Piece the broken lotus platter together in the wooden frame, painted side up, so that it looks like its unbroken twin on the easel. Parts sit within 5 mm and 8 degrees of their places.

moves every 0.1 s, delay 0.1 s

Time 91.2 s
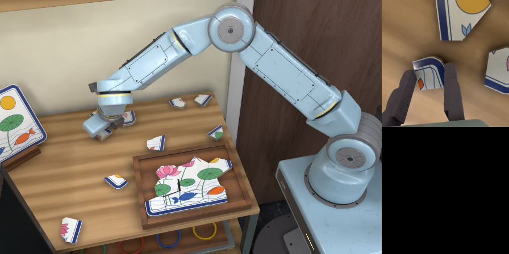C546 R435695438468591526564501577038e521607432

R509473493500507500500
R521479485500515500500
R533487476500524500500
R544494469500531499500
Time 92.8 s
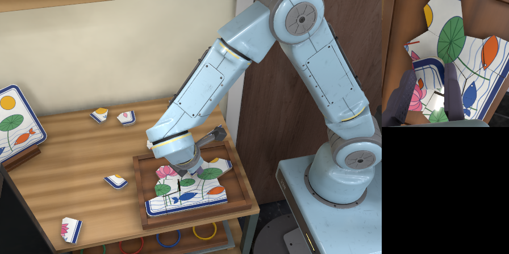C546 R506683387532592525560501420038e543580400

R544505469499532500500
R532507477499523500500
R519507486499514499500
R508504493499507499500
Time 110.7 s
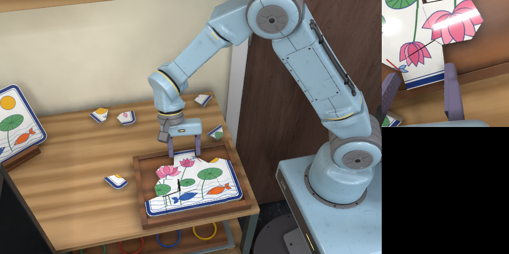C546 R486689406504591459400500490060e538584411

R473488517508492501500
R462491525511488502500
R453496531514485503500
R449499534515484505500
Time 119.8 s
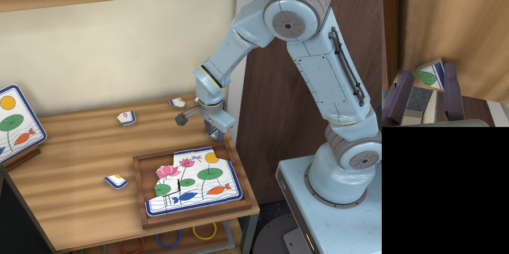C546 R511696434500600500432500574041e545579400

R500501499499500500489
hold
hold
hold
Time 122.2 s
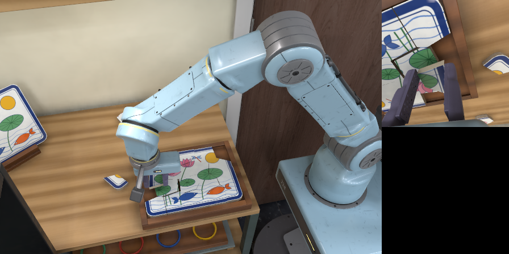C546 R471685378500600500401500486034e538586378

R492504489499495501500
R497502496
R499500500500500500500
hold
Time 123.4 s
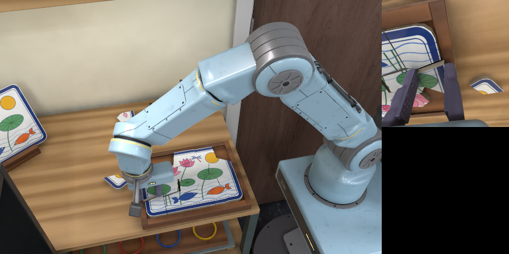C546 R469689373500600499403500475034e534589376

R502502500501500499500
R500503501502500494500
R499504501503500489500
R499504501502500492500
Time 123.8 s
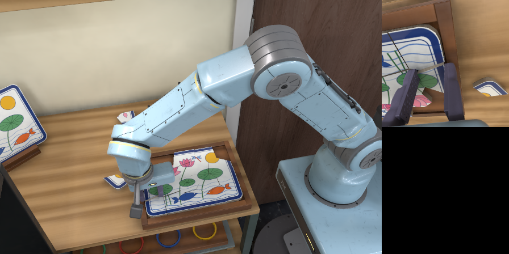C546 R470690373506600501403506475034e533590375

hold
hold
hold
R500500500500500500510
R500500500500500500503
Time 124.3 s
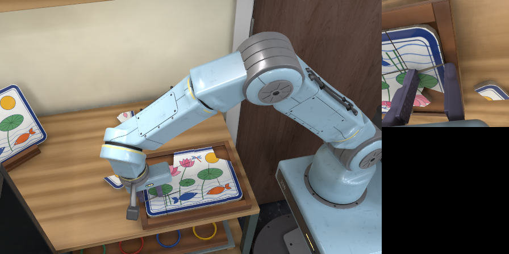C546 R470691374511599502404511475034e531593374

hold
R499498500
R500495501500500500525
R502491506500499500500
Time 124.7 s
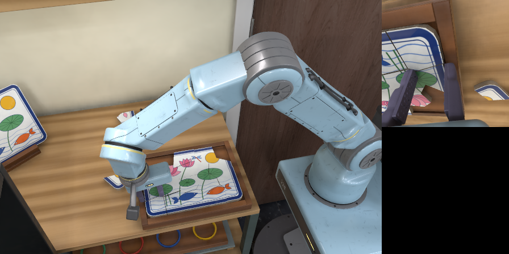C546 R470691373511599502404511475037e531593374

R505490514500497500500
R510490527500495501500
R515491538500493501500
R519494547499491501500
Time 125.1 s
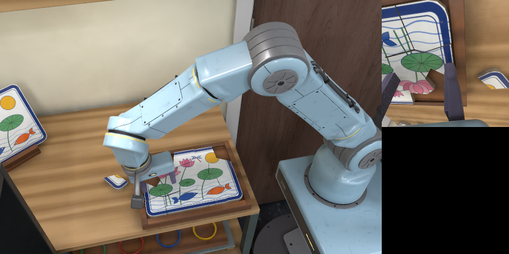C546 R472687380510599503405510471062e534589378

R520499552499490502500e512485533
R521500555499490502500
R522500556499490501500
R522500555499490501500
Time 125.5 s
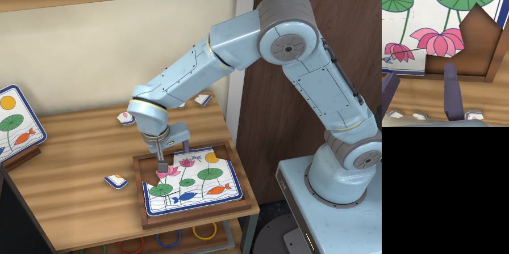C546 R481685402507600503410507457062e539582391

R521500555500490502500
R521499555500490502500
R521499555499490501500
R522500556499490501500
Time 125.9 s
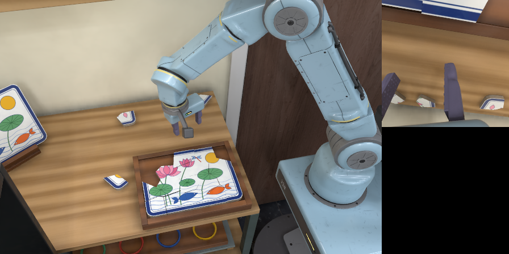C546 R490685426503600502417504444062e545579404

R521501554499490501500
R520502552499490502500
R519505550499491502500
R516511540499493501500
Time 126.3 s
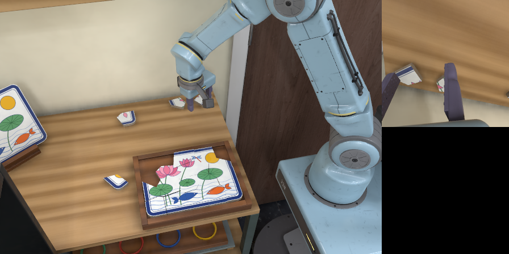C546 R500686450501600501427501432062e549578418

R511516527499495500500
R505515515500497500500
R502511506
R500506501
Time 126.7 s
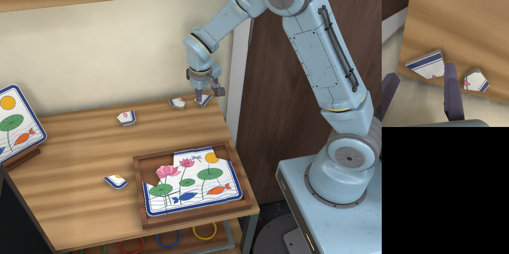C546 R505691463500600499433500426062e548582427

hold
hold
hold
R500504499
R500508499
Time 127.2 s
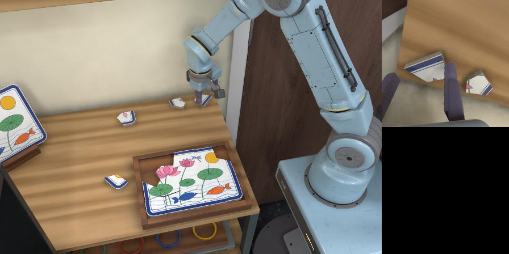C546 R505693464500600500433500426062e547582428

R500509500
R500507500
hold
R500501500500500500488
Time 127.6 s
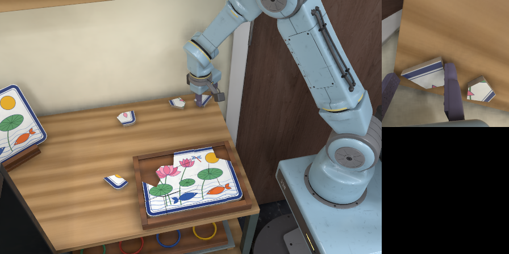C546 R505696464500600500433500426062e546584429

hold
hold
hold
R500499500
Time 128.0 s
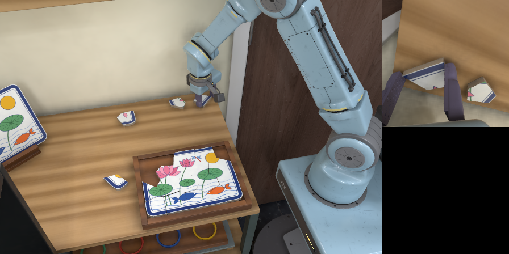C546 R505696464500600500433500426054e545584429

R500494500
R500487499500499500495
R500479498500497500500
R498475495500494500500
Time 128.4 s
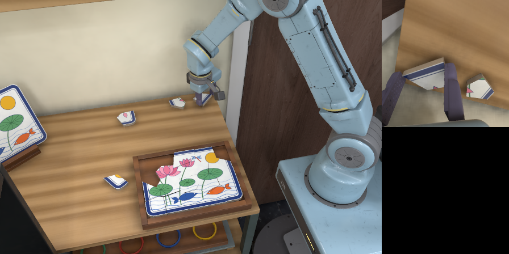C546 R505694463500600500433500425054e547582428

R496479487500486500500
R493485479500476500500
R490492471500466500500
R488498465500459500500
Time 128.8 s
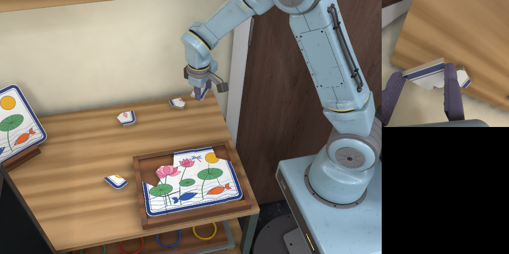C546 R503685458500600500451500413054e552578424

R487500462500455500500
R488500461500455500500
R488500462500456500500
R487500462500456500500
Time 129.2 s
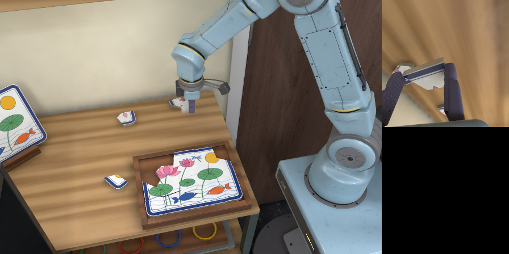C546 R497684440500600500523500403054e553577420

R487500462499455500500
R487500462499455500500
R487500462500456500500
R488501462500456500500
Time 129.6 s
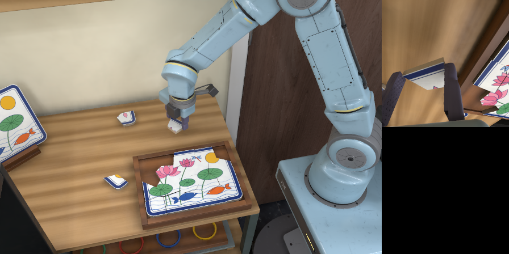C546 R492684425500600500574500432054e551577418

R489503466499460501500
R490505471499465501500
R493506478500475500500
R496505487500485500500
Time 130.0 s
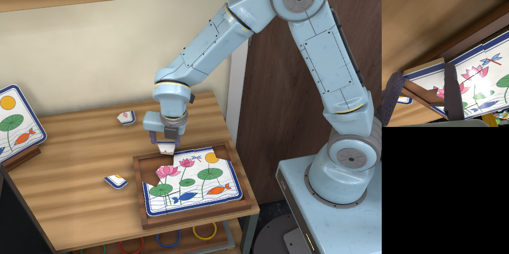C546 R487686410500600500599500487054e547579417

R498503494500493500500
hold
hold
hold
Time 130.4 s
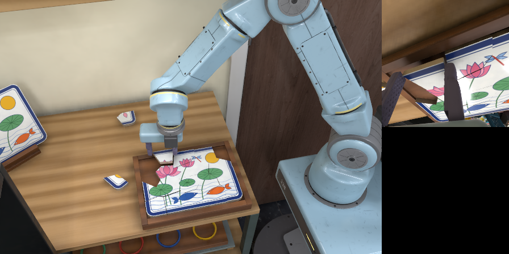C546 R486687407500600500600500502054e545580417

hold
hold
R500500501
hold
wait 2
